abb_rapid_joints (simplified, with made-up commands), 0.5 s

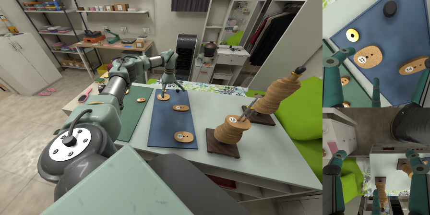R joints 143 43 -118 71 -119 148 54, 465 -367 431, 0 0 -100, 0 100 0, 142, tips 0 -82 147, 71 41 147, -71 41 147. L joints 88 50 -91 62 -124 107 -72, 578 452 69, -1 2 -100, 64 -77 -2, 141, tips 0 112 126, 53 -31 146, -54 -31 146. Torso joints 304. Base. Head 43 45. Camera 85 56 542, 51 48 -71, 68 -73 0
T_ROB_R: MoveAbsJ [143.2,43.4,-117.8,70.8,-118.7,148.0,54.3], v10, fine, tool0;
T_ROB_R: g_MoveTo 142.1;
T_ROB_R: Set_thumb [0.0,-81.8,146.7];
T_ROB_R: Set_index [70.7,40.8,146.7];
T_ROB_R: Set_middle [-70.7,40.8,146.7];
T_ROB_L: MoveAbsJ [88.5,50.0,-91.3,62.2,-124.4,106.6,-72.0], v10, fine, tool0;
T_ROB_L: g_MoveTo 141.1;
T_ROB_L: Set_thumb [0.0,111.9,126.1];
T_ROB_L: Set_index [53.4,-31.1,146.4];
T_ROB_L: Set_middle [-53.7,-31.1,146.4];
Set_torso [304.4];
Set_base [0.0,0.0,0.0];
Set_head [43.0,45.0];

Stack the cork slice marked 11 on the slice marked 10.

T_ROB_L: MoveAbsJ [83.4,49.2,-89.9,60.4,-123.6,101.5,-69.9], v100, fine, tool0;
T_ROB_L: g_MoveTo 140.5;
T_ROB_L: Set_thumb [0.0,111.8,126.1];
T_ROB_L: Set_index [53.0,-31.0,146.5];
T_ROB_L: Set_middle [-53.3,-30.9,146.4];
